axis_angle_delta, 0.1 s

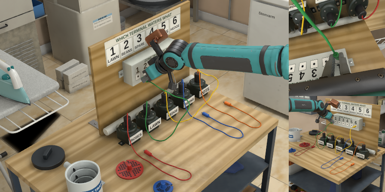R 762 -17 234, 70 -11 -70, 16 99 0, 13. Camera -120 1182 1144, 50 -67 -55, -82 -57 -5

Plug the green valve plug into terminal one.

position: 0.6 -0.2 -0.1; rotation: -0.37 0.63 -0.68 0.7; gripper: 0.0
